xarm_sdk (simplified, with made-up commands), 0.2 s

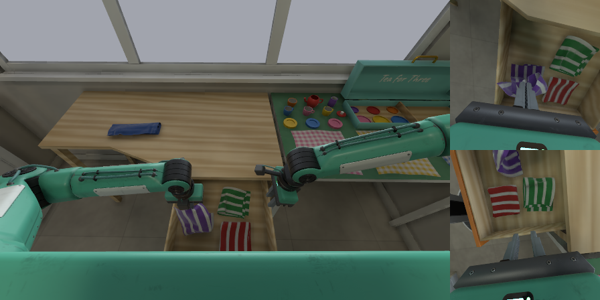R 372 -157 810, -3 20 -98, 100 0 -3, 25. L 368 124 771, 0 0 -100, 0 -100 0, 2. Base. Head 0 52. Camera 130 0 1395, 61 0 -79, 0 -100 0
right.set_servo_cartesian([372.1, -156.7, 809.9, -178.4, -11.4, 89.5])
right.set_gripper_position(195)
left.set_servo_cartesian([367.8, 124.0, 771.0, -180.0, -0.1, 0.1])
left.set_gripper_position(16)
base.move(0.0, 0.0, 0.0)
head.move(-0.1, 52.0)

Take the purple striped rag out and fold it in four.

right.set_servo_cartesian([372.1, -156.8, 809.9, -178.4, -11.4, 89.5])
left.set_servo_cartesian([367.1, 123.8, 782.5, -180.0, -0.1, 0.1])
